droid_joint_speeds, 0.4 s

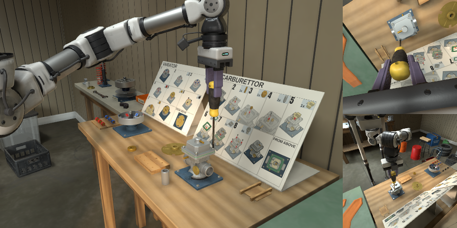R joints -43 105 76 88 76 103 138, 774 -25 277, 1 0 -100, 10 99 0, 31. Torso joints 646. Base. Camera 341 -644 462, 41 85 -32, 90 -44 -3

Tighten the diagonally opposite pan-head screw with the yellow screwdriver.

[0.01, 0.01, -0.02, -0.02, 0.00, 0.03, 0.17, 0.80, 0.000, 0.000, 0.000, 0.000]
